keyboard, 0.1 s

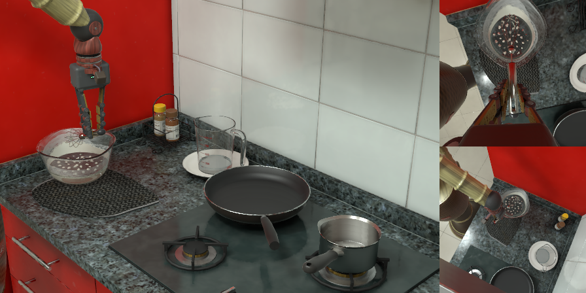R -334 696 1674, -1 100 1, 85 1 52, 21. Camera 898, 0 41 91, 100 0 0

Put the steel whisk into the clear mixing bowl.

> a2 f11 w4 k1 x21
